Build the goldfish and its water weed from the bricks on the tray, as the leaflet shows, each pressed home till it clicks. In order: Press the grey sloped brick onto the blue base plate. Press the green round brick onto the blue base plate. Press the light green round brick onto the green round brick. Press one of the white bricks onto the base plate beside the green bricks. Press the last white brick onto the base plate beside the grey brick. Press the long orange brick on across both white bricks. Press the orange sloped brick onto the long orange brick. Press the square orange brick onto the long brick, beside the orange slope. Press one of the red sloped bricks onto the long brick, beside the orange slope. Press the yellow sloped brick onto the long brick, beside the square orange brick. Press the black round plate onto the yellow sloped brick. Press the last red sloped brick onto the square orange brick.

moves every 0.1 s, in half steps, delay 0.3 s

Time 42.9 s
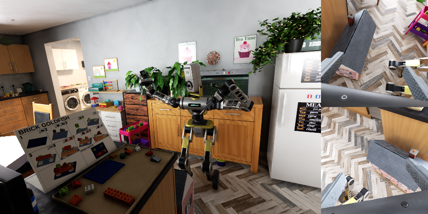C514 R464559627529567432407504464110e461577710 L568581542432568528536497593110e650589561

hold
R500496500 L500496500
R500488500e500488500 L500488500e500488500
R500478500e498478500 L500478500e500476500
R500468500e498468500 L500466500e502466500
R500458500e500458500 L500458500e500458500
R500448500e504448501 L500448500e498452500
R500446500e504446499 L500446500e496452499
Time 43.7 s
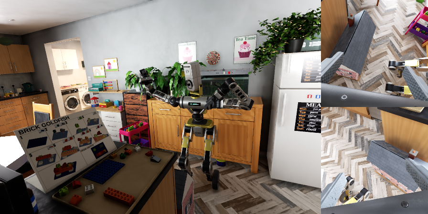C514 R465556627529567432407504464110e461574710 L568577542432568528536497593110e650586561

R500454500e502452500 L500454500e498456500
R500456500e502456500 L500456500e500456500
R500458500e500460500 L500460500e500458500
R500458500e500460500 L500460500e500460500
R500458500e500458500 L500458500e500458500
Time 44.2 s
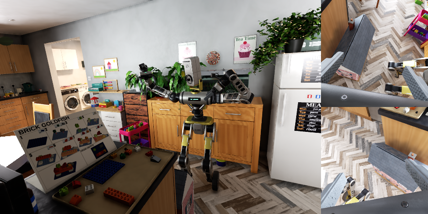C514 R464542626529567432407504464110e462561710 L568564542432568528536497593110e649574561

R500460500e500460500 L500460500e500458500
R500464500e498464500 L500464500e500462500
R500462500e498464500 L500462500e500462500
R500460500e500460500 L500460500e500460500
R500460500e500460500 L500460500e500460500
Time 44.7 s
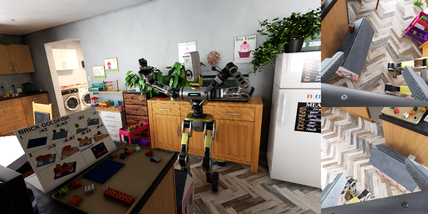C514 R464531627529567432407504464110e462549710 L568553542432568528536497593110e649563561

R500460500e500458500 L500460500e500460500
R500460500e500460500 L500460500e500460500
R500462500e500462500 L500462500e500462500
R500462500e500462500 L500462500e500462500
R500464500e498464500 L500464500e502462500
